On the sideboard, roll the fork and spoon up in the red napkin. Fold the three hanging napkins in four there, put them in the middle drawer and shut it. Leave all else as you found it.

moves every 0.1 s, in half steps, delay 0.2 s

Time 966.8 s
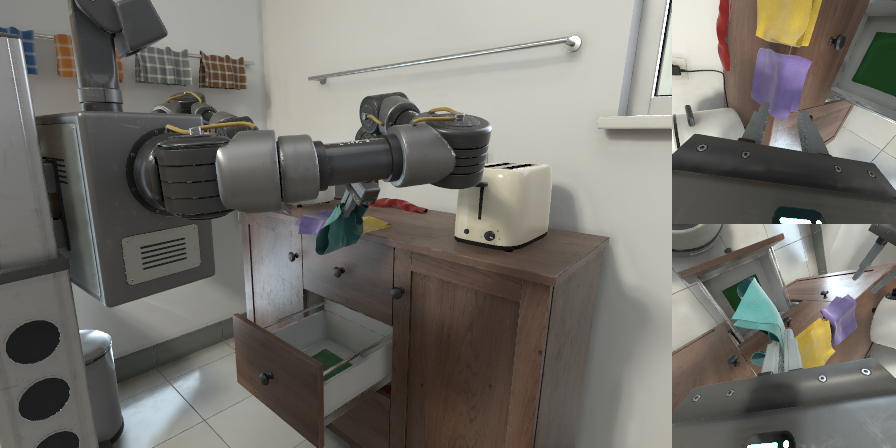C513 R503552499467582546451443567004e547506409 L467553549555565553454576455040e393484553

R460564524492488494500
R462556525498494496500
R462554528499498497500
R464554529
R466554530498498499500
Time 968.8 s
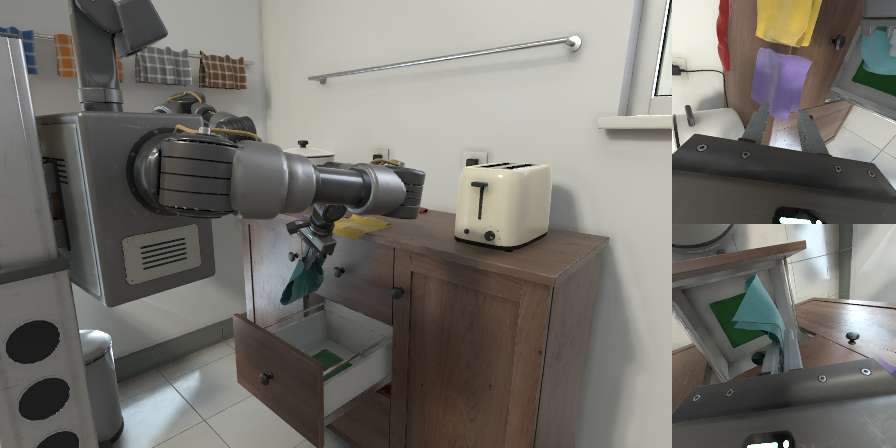C513 R477592519467588533438453563004e530527443 L467553549555565553454576455040e393484553

hold
hold
hold
hold
hold
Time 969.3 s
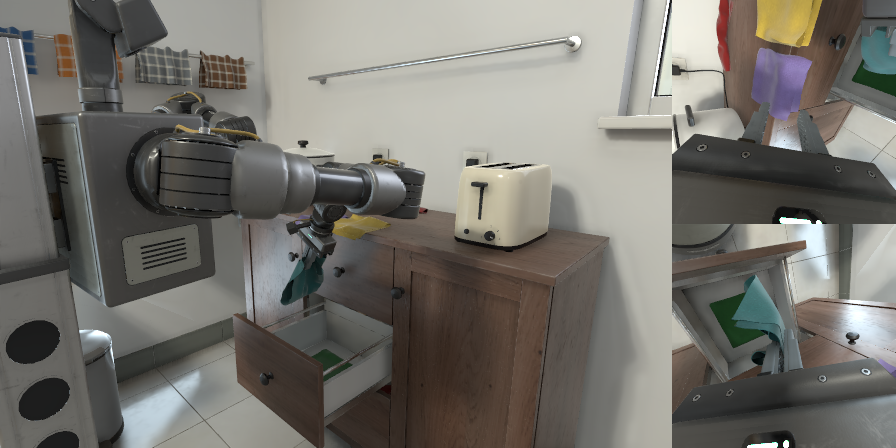C513 R477592519467588533438453563004e530527443 L467553549555565553454576455040e393484553

hold
hold
hold
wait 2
R500504500e501512498 L500498500e498500499
R500510500e501518498 Le497502498
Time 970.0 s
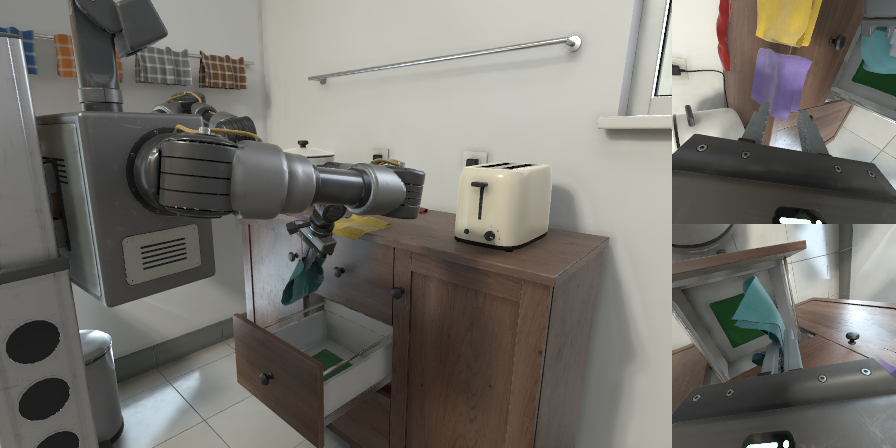C513 R477592519467588533438453563004e530527443 L467553549555565553454576455040e393484553

R498518499e501520498 Le495504497
R500520500e501520498 Le492506497
R500524500e501524498 Le492508497
R500528500e501528498 Le491508496
R500534500e501534498 L500498500e489510495
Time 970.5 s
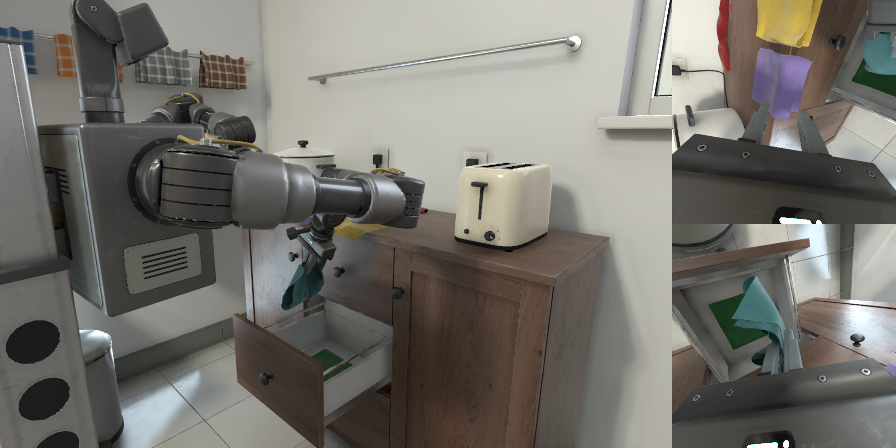C513 R477596519467588533438453563004e530532443 L467553549555564553454576455040e392485552

R500536500e501538498 Le487512494
R500538500e501540498 Le487514494
R498540499e501540498 Le487514494
R500542500e501540498 Le488514492
R500544500e501542498 Le487516491
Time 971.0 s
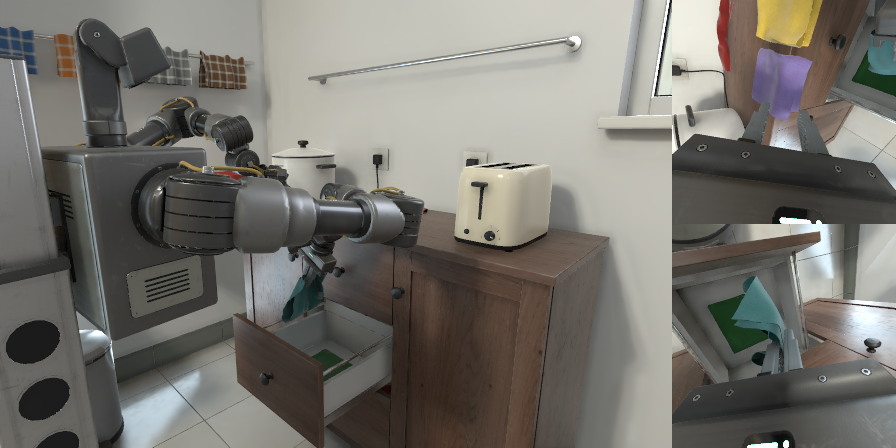C513 R477607519467588533438453563004e529543443 L467553549555565553454576455040e389488551

R500544500e501544498 Le487518491
R500542500e501544498 Le487518491
R500542500e501542498 Le487520491
R500542500e501542498 Le487520491
R500538500e501540498 L500500500e487520491
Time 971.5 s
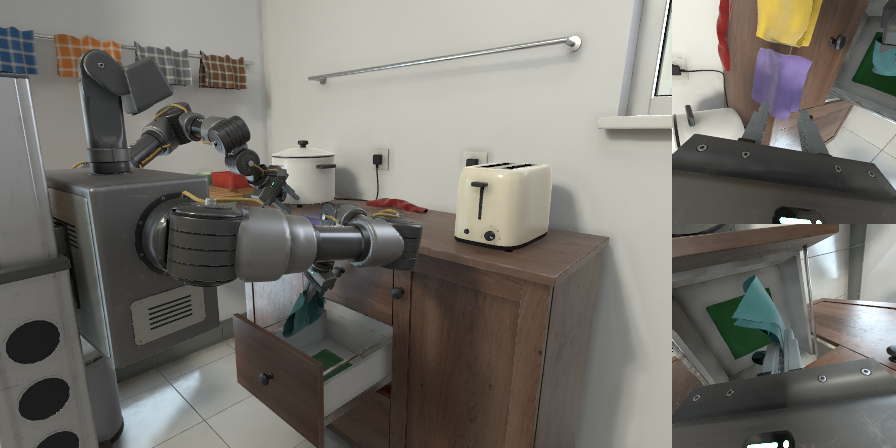C513 R477618519467588533438453563004e529553443 L467553549555565553454576455040e386492549

R500534500e501536498 Le489518491
R498532499e501534498 Le491518492
R500528500e501530498 Le493516493
R500524500e501524498 Le493514496
R500520500e501520498 L500502500e495512497
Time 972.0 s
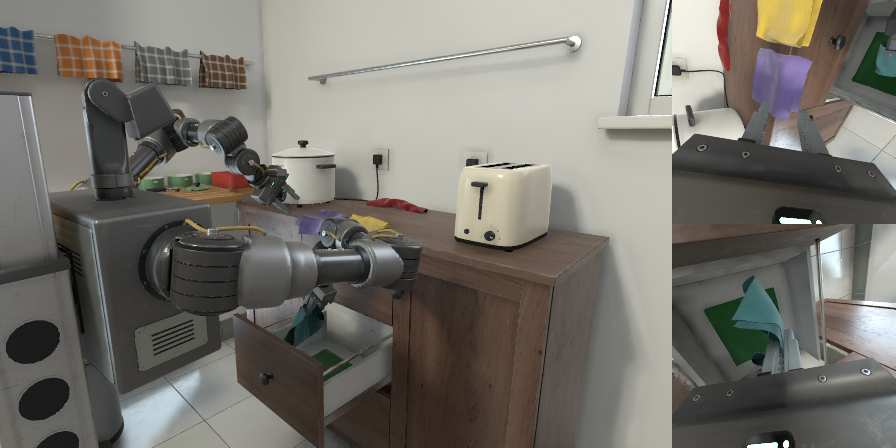C513 R477628519467588533438453563004e530565443 L467553549555565553454576455040e382498546

R500516500 Le496508495
R500512500
hold
hold
hold
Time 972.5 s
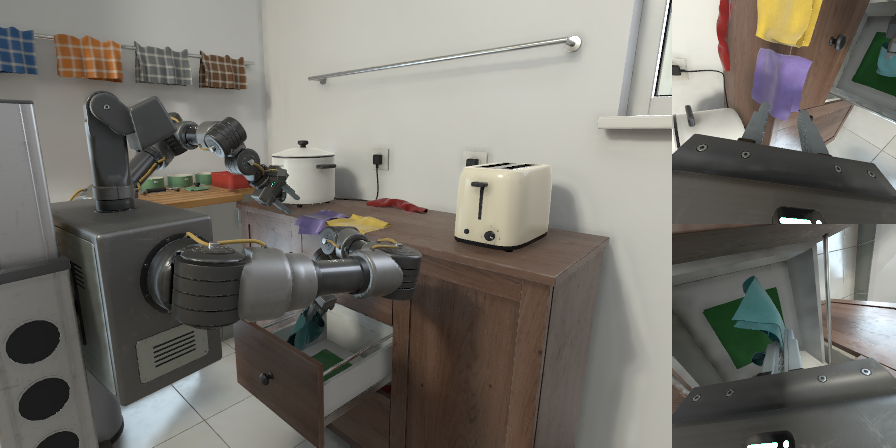C513 R477632519467588533438453563004e529568443 L467553549555565553454576455040e381500545

hold
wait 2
R486512522
R472524546
R464532555500502500500
R468532548
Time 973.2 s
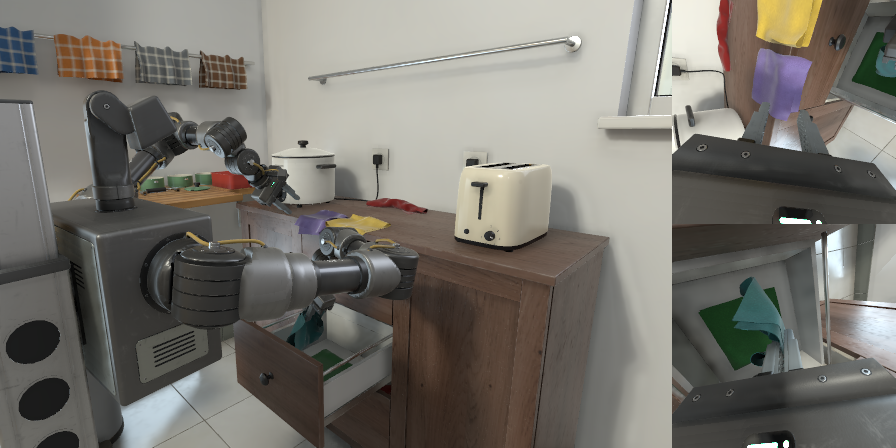C513 R475634522467588533438453563004e528568444 L468553548555564553454576455040e381500545

R472532542
R477532538
R478534533
R478536529
R481538526
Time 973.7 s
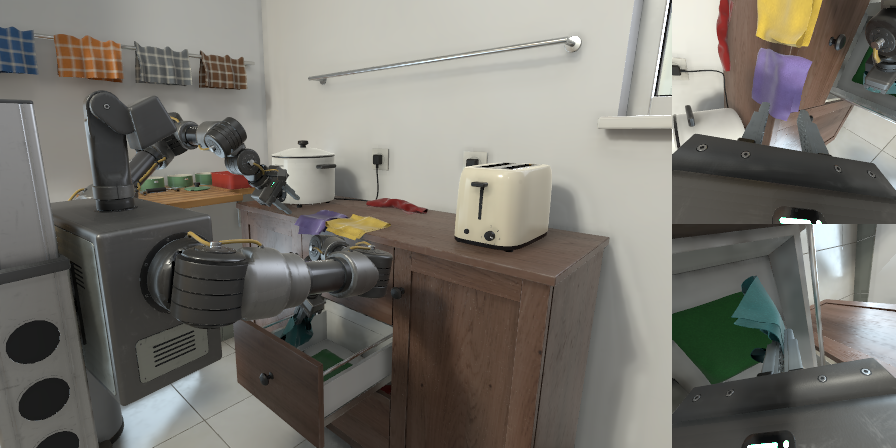C513 R467644535467588533439453564004e515574457 L467553549555565553454576455040e381500545

R485538523
R489534517
R492532512
R497528505503500499500
R501524498
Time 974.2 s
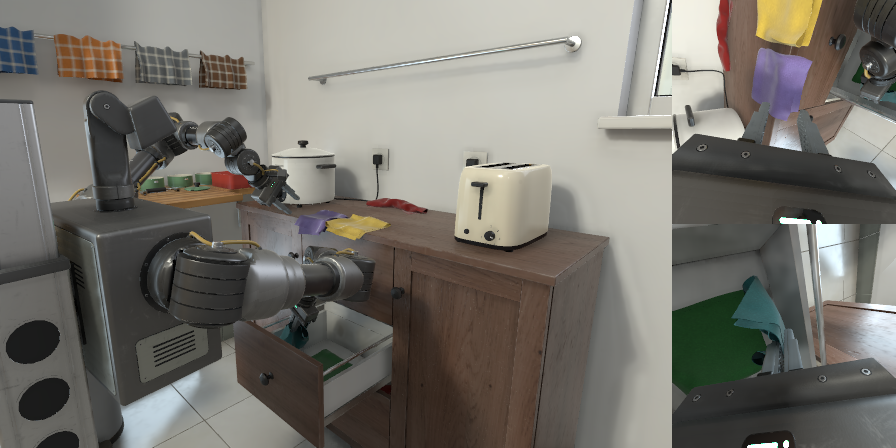C513 R463652540467588533439453564004e508578461 L467553549555565553454576455040e381500545

R505522496502500501500
R506520494
R507518493
R507516493502500501500
R508518491
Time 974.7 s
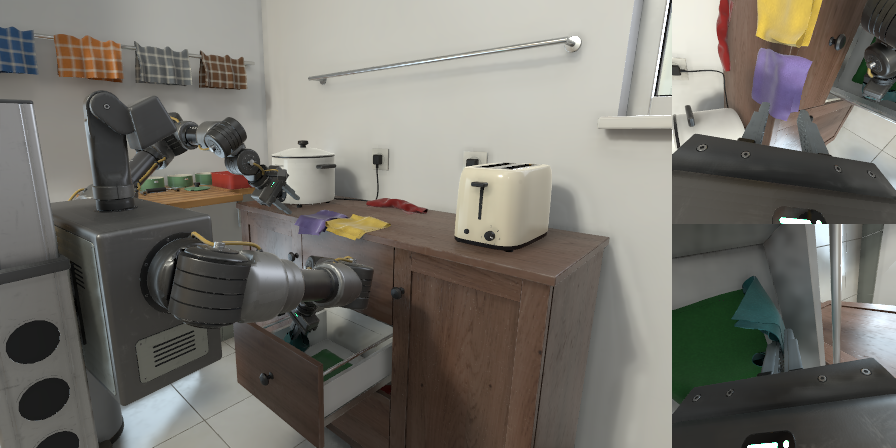C513 R464659540467588535439452563004e507582460 L467553549555565553454576455040e381500545

R510518488503500502500
R512518486
R514518486502500504500
R515518484502500504500
R515516484503500502500
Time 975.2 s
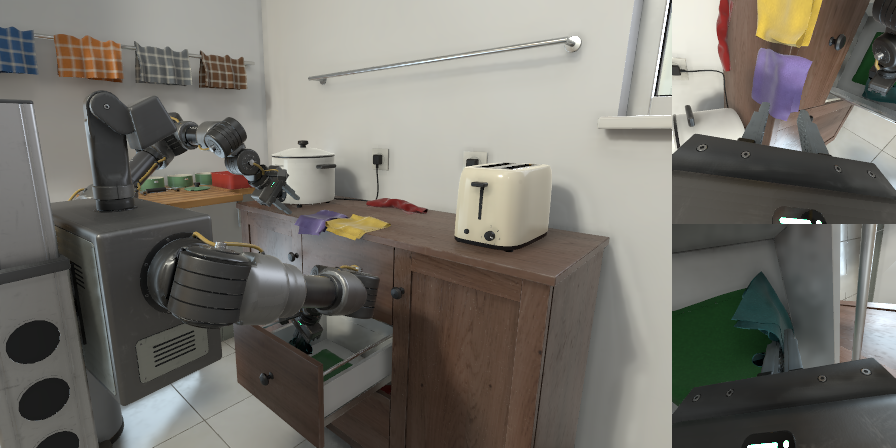C513 R467664537465586536440450562004e510586456 L467553549555565553454576455040e381500545

R514516486503500502500
R514516486
R508510491
hold
hold
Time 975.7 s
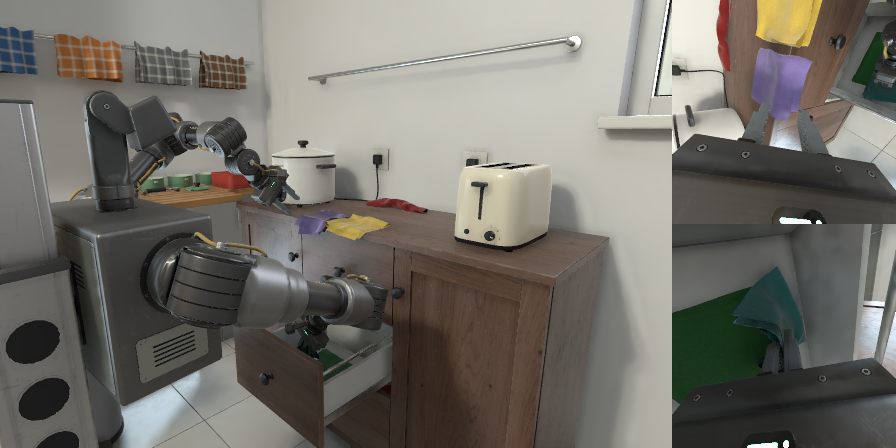C513 R471668533463585538441447561004e514590450 L467553549555565553454576455040e381500545

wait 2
R502500497
R504504493502500501500
R507506493
R507506493
R507506493502500501500
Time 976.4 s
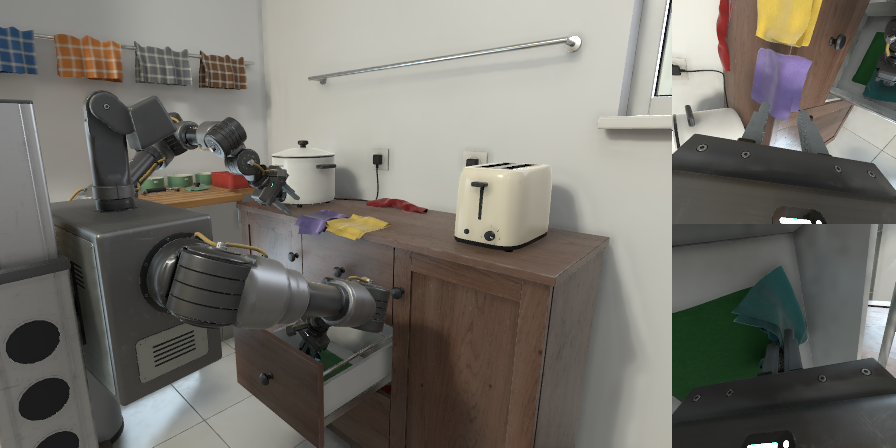C513 R472669532463584539441446561004e515591449 L467553549555565553454576455040e381500545

R507506493
R506506494
R506504494502500501500
R506506494
R507506493501500503500
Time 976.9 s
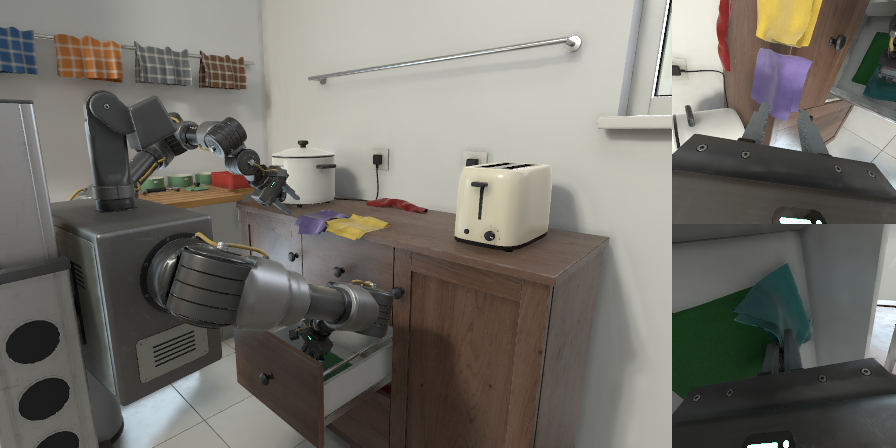C513 R473670530462584540442445560004e516592447 L467553549555565553454576455040e381500545

R507508493
R506508494502500501500
R504506493
R504506493502500501500
R504508493
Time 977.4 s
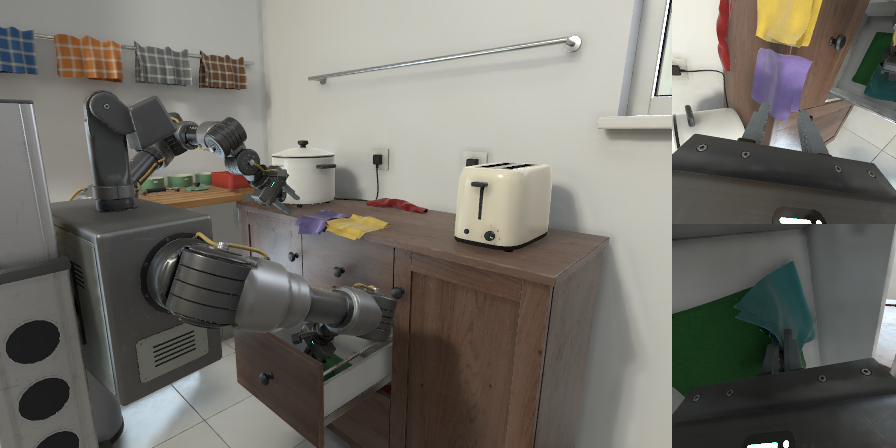C513 R475672529461583541443444560004e518593445 L467553549555565553454576455040e381500545

R506508494502500501500
R506508494
R505508496502500501500
R505510496
R503510495502500501500
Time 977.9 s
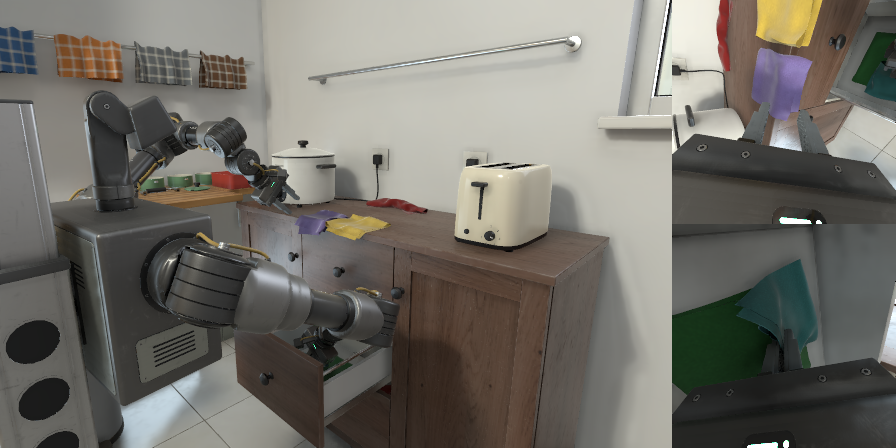C513 R476675527460582542443442559004e519595442 L467553549555565553454576455040e381500545

R503510495503500502500
R502510497
R504510498502500501500
R502510497501498503500
R502508497
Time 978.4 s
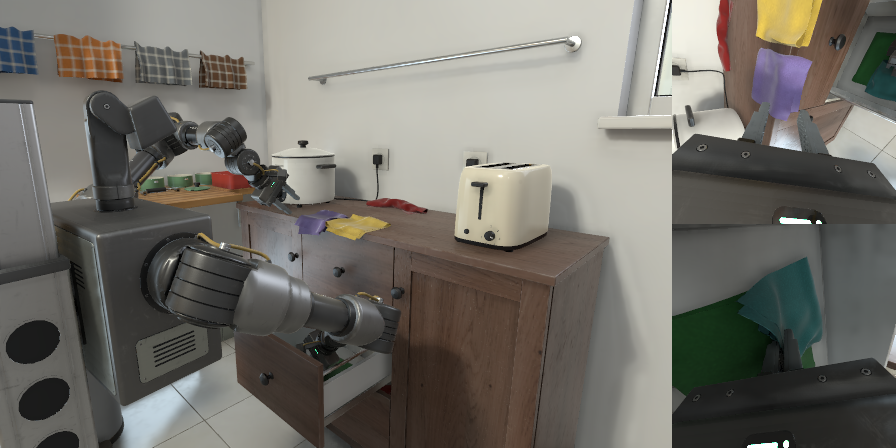C513 R477677526459580543444441558004e519597440 L467553549555565553454576455040e381500545

R501504498502500501500
R500502500
hold
hold
R500498500500500500517
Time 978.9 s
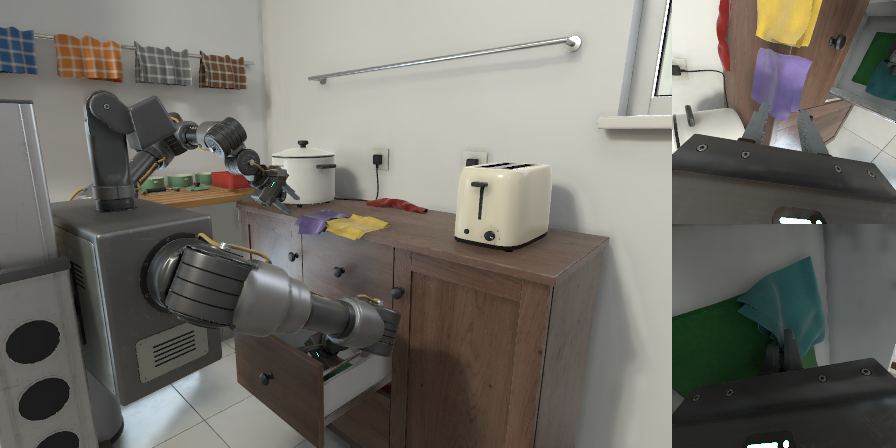C513 R478679526458580544445439557004e519598440 L467553549555565553454576455040e381500545

R500498500500500500521
R501498498
R501498498
hold
R502498501
R504496498498500499500
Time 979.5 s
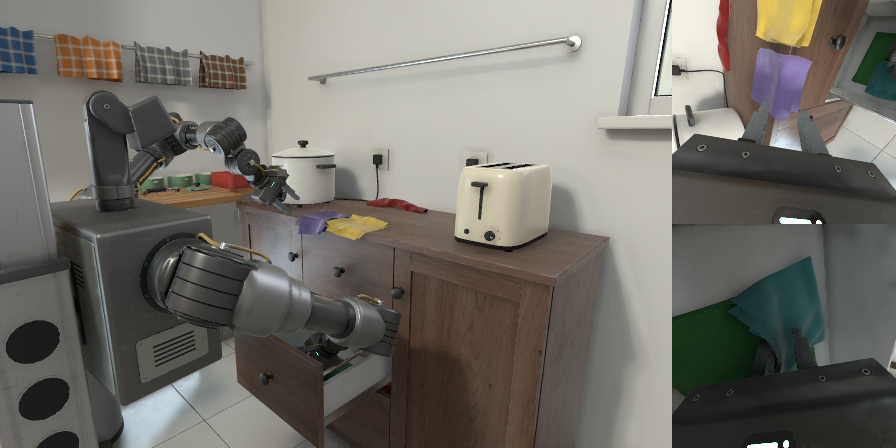C513 R478678525458580544445439557025e519598439 L467553549555565553454576455040e381500545

R505494496497500498500
R508492491
R510488488498500496500
R513484487
R513480487497500498500
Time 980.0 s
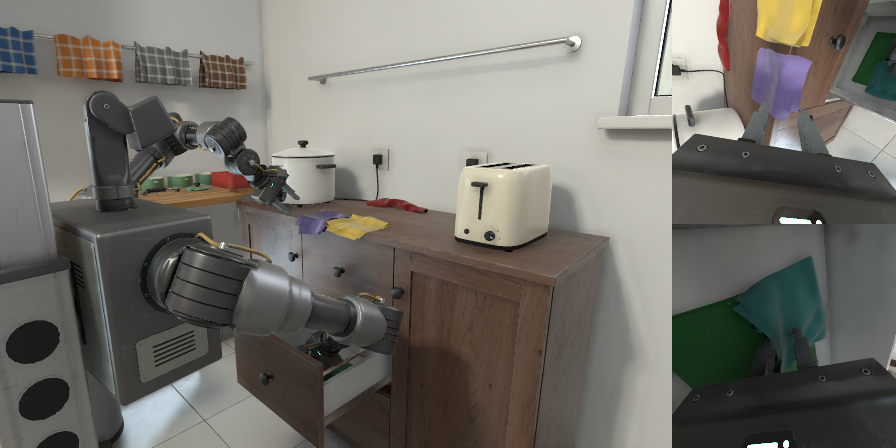C513 R480676524460581542444442558025e521596439 L467553549555565553454576455040e381500545

R513480484497500498500
R513478484497500498500
R513474484495500497500
R510470485494500494503
R507466483493500493500
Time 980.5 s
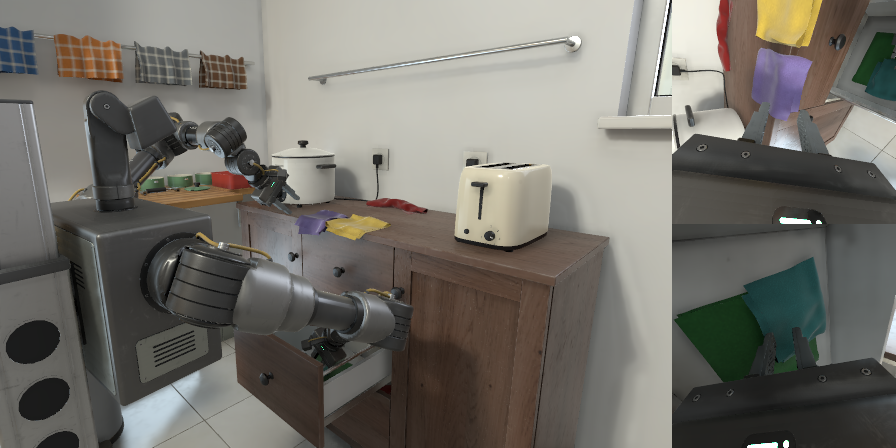C513 R483671520461583540442444560025e525593436 L467553549555565553454576455040e381500545

R507460483491500492500e516460505
R508454481491498492500
R506456480493498493500
R504472486495500497500
hold
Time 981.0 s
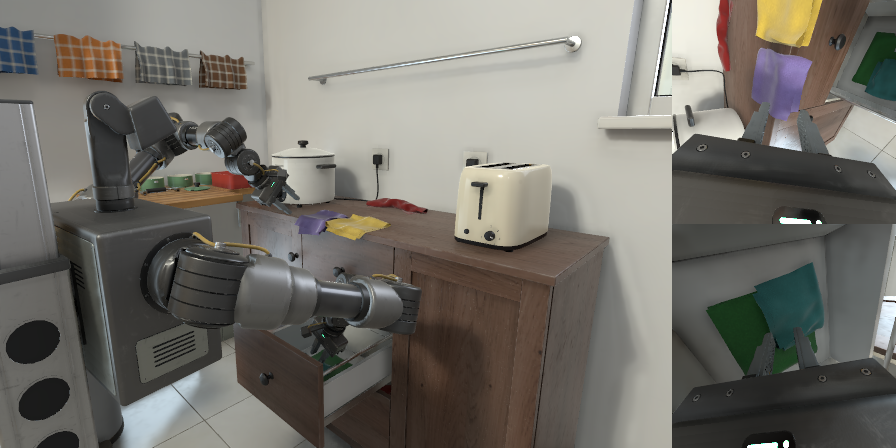C513 R485661516467588534438453563028e529584437 L467553549555565553454576455040e381500545

hold
R497500501
R499496497 L500502500501502498504
R503472488498502499500 L502512501504506493500e487506508
R507448478498504499503 L502524504509512487506e477510513
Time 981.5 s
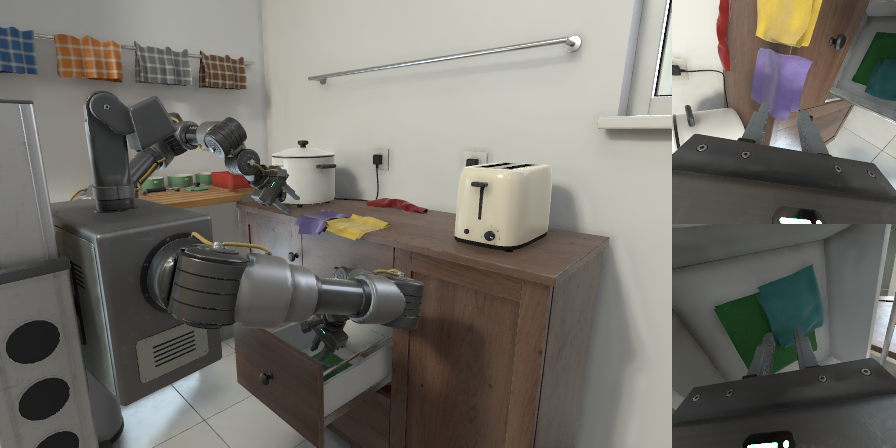C513 R485659514468589533438454564028e530582436 L467553549555564553454577455040e381500545

R509434475498506499500 L503528502511516483500e469514518
R513436473498506499500 L503526502511518483504e467520521
R513438473498504499500 L505526503511518483500e469534530
R513440473498504499500 L505526503511518483503
R515442477498506499500 L503524502511518483500
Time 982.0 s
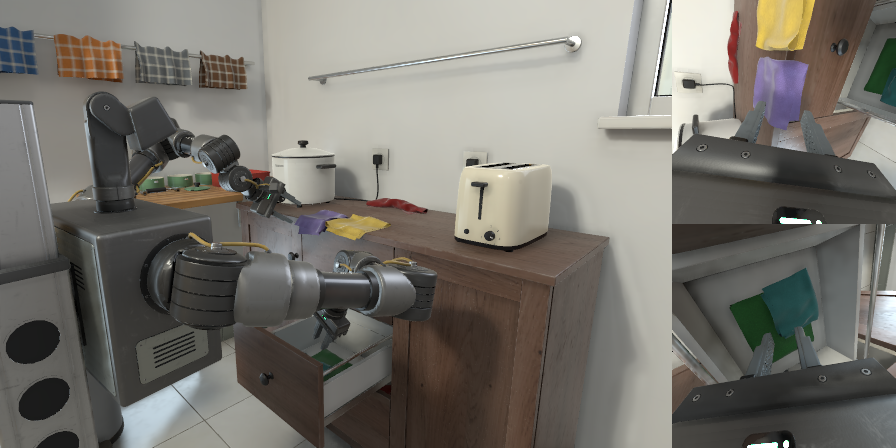C513 R488644508471590534441455567031e535574432 L469560550569552550459585467051e376503549

R517444478499506502503 L502522504510518485503
R518446476499508502500 L505522503509518482500
R518448476502510501500 L505520503509518482504
R518450476503512502500 L503518502511516483500
R521448476503514502503 L503514502512514482503
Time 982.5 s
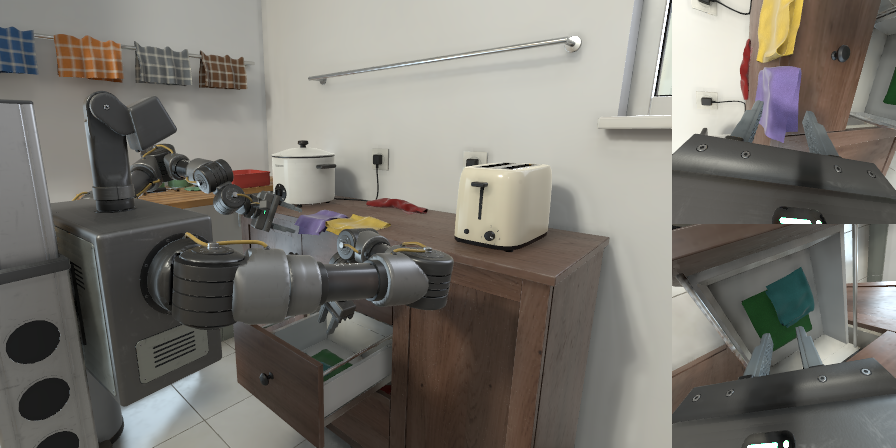C513 R492629502473590535445456571034e540565425 L470566550583536542469593482061e365521560

R521450476502514501500 L505512503514504478500
R520454477502512501500 L505510503515494477503
R518460481503510502500 L506508502513490480500
R490514508498496499500 L498502503500500500500
R483528518
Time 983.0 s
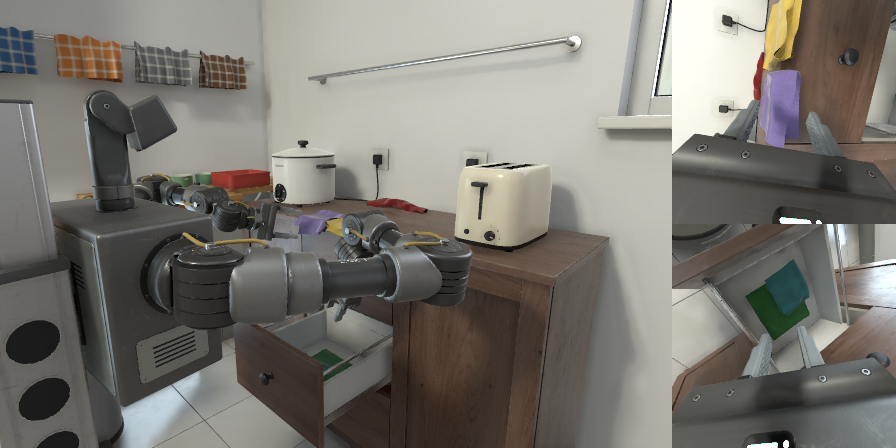C513 R498615494477588542456452576037e545557414 L471568550589522539480598493067e355545565

hold
hold
L498500503
hold
Le499486497
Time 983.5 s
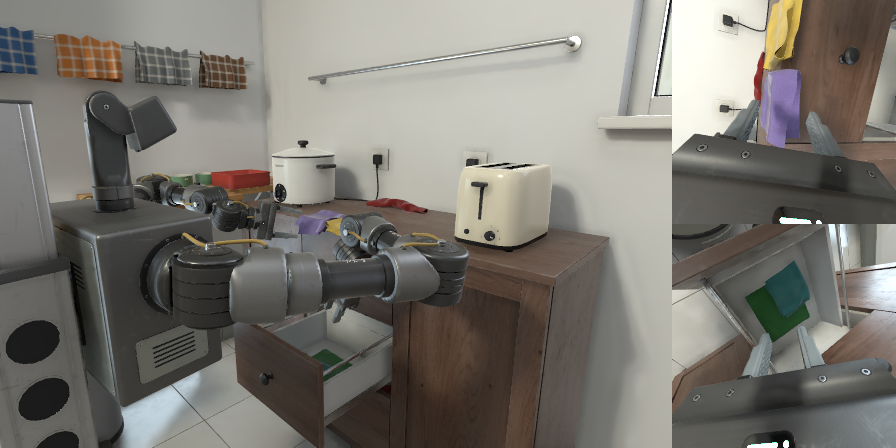C513 R496618496476588540452453575037e544559417 L471568551589522540480598493067e355544565

hold
Le501484498
hold
hold
hold
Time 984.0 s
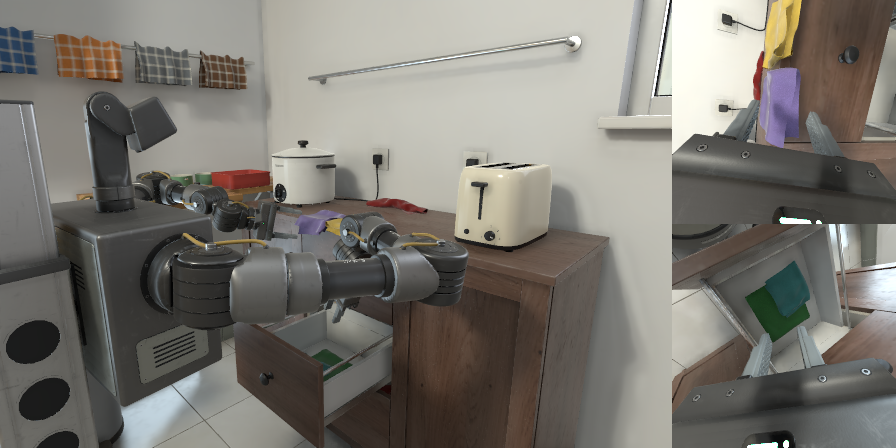C513 R496618497476589540452454575037e544559418 L471568551589522540480598493067e355542565

hold
Le503490499
Le505470496
Le507454493
Le508440488
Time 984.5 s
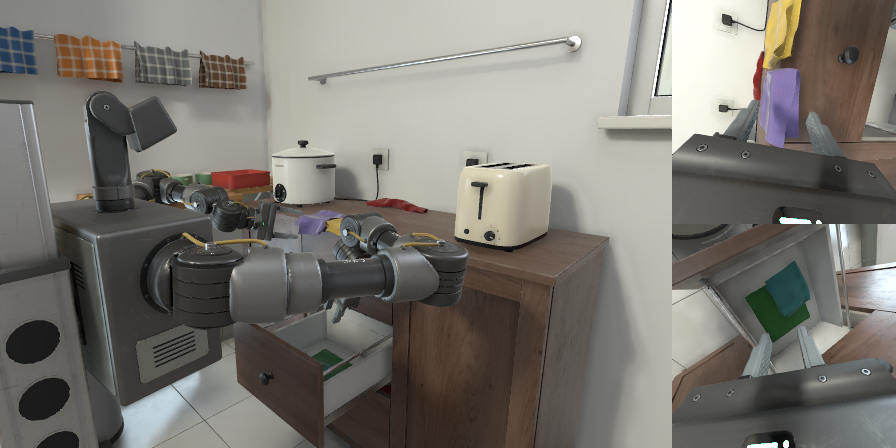C513 R496619497476589540452454575037e544559418 L471569551589522540479598493067e356539564

Le512440486
Le513442484
Le517442482
Le520442480
Le525442476
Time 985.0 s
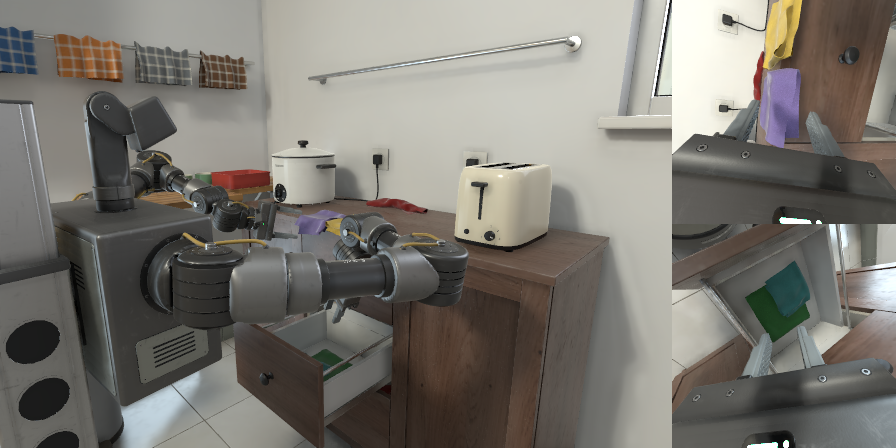C513 R496619497476589540452454575037e544559417 L471569551589522540480598492067e358526562

Le522452478
hold
hold
hold
hold
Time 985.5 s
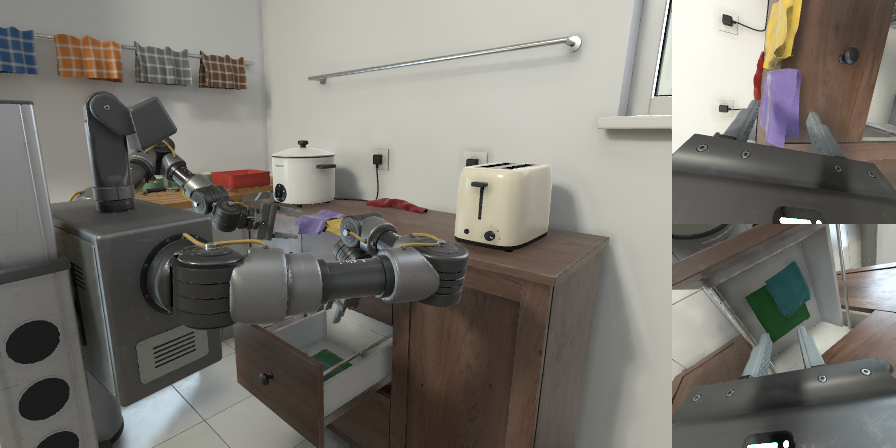C513 R496619497476589540452454575037e544559418 L471568551589522540480598493067e363514557

L505500503502496497500
L511500509504488493500e531508501
L516504513507480490500e553512499
L517504514510474488500e565520500
L514510514510470488500
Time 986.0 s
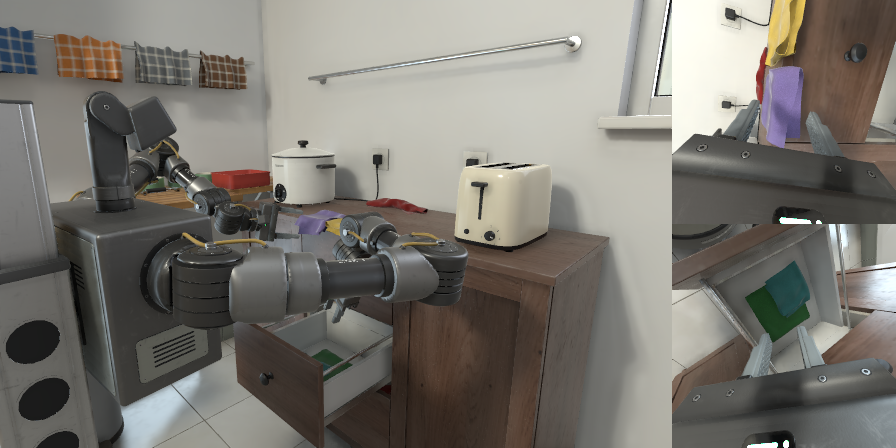C513 R496618497476589540452454575037e544559418 L472569553587518545483598494067e365515557

L507514512509466487500e576538497
L501518506506464487500e579542492
L494522501505464489500e577542489
L488524497504468493500e567536486
L489518495503476495500e549526487
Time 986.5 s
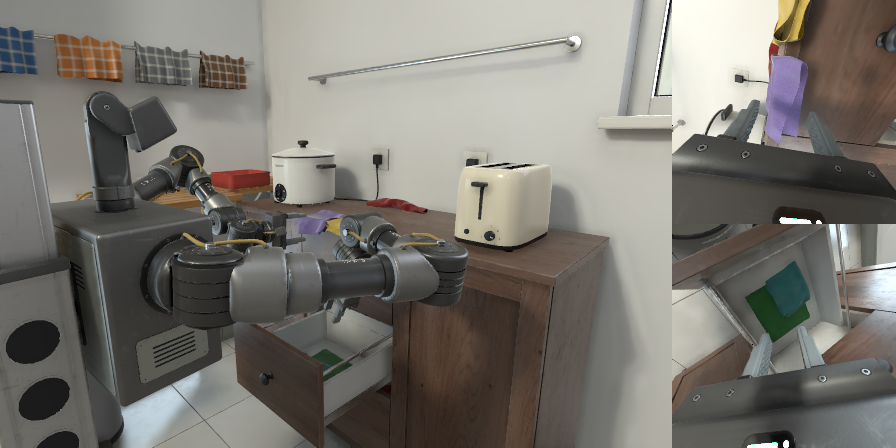C513 R496618497476589540452454575037e544559418 L474572555571505570496600498067e384524556

L492512494499486497500e529518493
L497506498
L498502499500498500500
hold
hold
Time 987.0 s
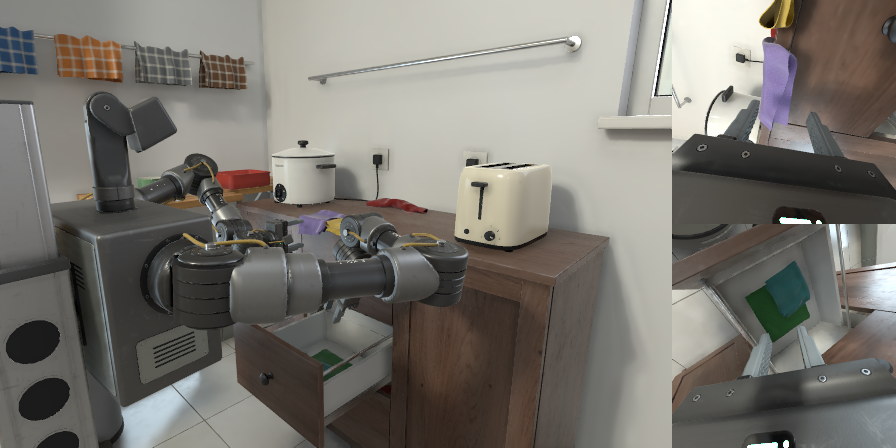C513 R496618497476589540452454575037e544559418 L472576555560502580499600498067e395530554

L506498502506504494503e511482491
L512494503512508489505e524466478
L516492505515510488500e530462472
L516494505515508488503e533470472
L513494506515508488500e537476469
